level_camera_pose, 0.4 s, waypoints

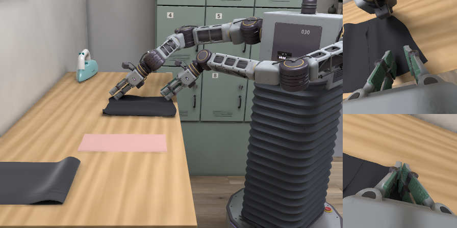R -239 468 1619, -74 67 0, 0 0 100, 5. L -10 463 1628, -74 67 1, 1 -1 100, 30. Camera 1379, 1 33 95, 100 -2 0
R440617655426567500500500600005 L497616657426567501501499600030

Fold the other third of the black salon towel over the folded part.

R440618655426567500500500600006 L496614659425566501501499600062
